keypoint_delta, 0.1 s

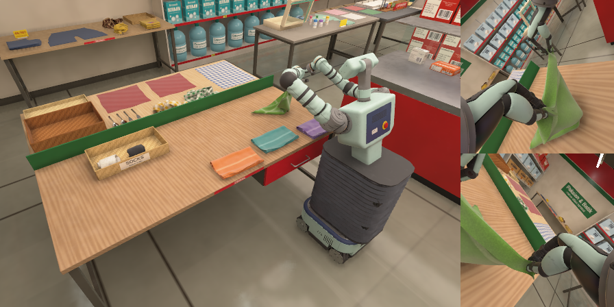R 483 869 1865, -17 98 11, -84 -20 51, 0, tips 14 31 105, 19 44 106, 7 45 106. L 394 865 1697, -4 100 5, 14 6 -99, 0, tips 13 -31 105, 18 -41 105, 5 -41 105. Base. Camera 1814, 0 64 77, 100 0 0

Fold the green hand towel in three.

R508475492498499504507500502t503533482i496477488m498488493 L494473498493499506495498506t504467482i496522487m500510494 B500500500
